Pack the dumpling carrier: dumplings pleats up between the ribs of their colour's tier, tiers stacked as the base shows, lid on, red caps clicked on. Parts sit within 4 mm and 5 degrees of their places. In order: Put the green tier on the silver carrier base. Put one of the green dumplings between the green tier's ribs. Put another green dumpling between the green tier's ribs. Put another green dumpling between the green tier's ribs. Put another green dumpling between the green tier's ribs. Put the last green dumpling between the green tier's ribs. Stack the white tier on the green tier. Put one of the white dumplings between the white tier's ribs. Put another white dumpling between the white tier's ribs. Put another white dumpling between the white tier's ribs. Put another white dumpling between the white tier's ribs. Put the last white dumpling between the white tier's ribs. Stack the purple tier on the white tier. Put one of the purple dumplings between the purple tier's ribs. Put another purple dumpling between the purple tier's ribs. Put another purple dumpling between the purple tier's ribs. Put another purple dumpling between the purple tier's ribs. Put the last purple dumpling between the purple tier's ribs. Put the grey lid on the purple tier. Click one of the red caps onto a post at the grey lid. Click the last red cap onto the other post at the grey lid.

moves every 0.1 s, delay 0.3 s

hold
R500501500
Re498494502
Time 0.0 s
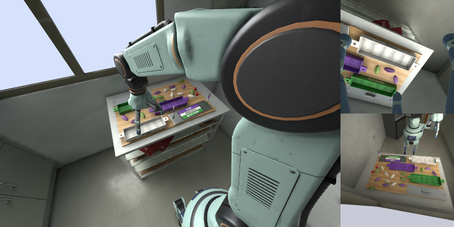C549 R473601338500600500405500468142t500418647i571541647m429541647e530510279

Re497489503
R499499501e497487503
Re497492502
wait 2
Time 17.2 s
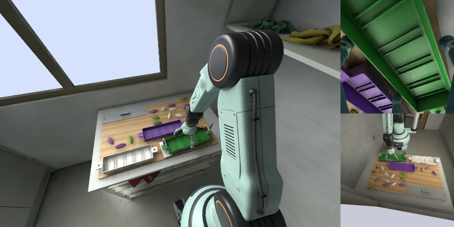C549 R528666349496600501437499423135t500424646i565538647m435537647e537526312

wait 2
R500493500
R499485501
R496478503
R492475507500498500500t500506500i495497500m505497500
R486482512500496499500t500512500i489494500m510494500
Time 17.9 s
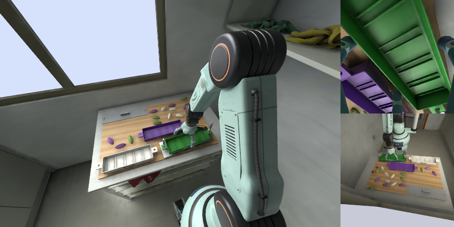C549 R528663350496600501437499423133t500425646i565537647m436537647e537524310

R480491517500494499500
R476497520500494500500t500508500i490494500m509495500
R476499520500494500500t500505500i490494500m510495500
R475501520501493499500t500504500i489494500m510494500
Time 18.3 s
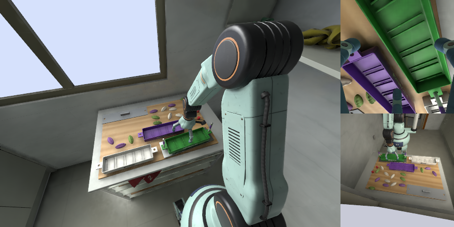C549 R524656354497600501440499420118t500433646i558534647m442533647e536521306

R474503521501493499500t500505500i490494500m510494500
R474503522500493500500t500507500i490494500m510494500
R474504522500493500500t500509500i490494500m510494500
R475504521501493500500t500509500i490494500m510494500
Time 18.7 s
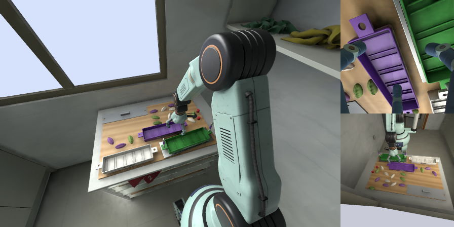C549 R512656364498600502449501414093t500441646i545526646m454526647e530526311

R474504521501493500500t500509500i490494500m510494500
R474503521500493500500t500511500i490494500m511494500
R474504522500493500500t500512500i491495500m510495500
R475504522501493499500t500512500i496498500m505497500
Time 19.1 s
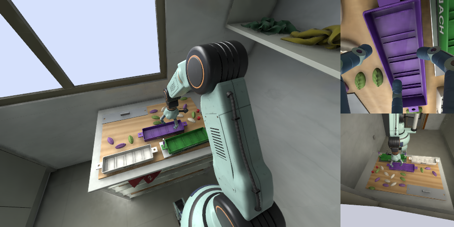C549 R501657373499600502459501409069t500451646i534519647m465520647e524533316

R474504521501493499500t500512500i497498500m503498500
R475504521501493500500t500502500i496498499m504497499
R475504520500493500500t500504499i491495498m509495497
R477503519500494500500t500501500i499499500m502499500
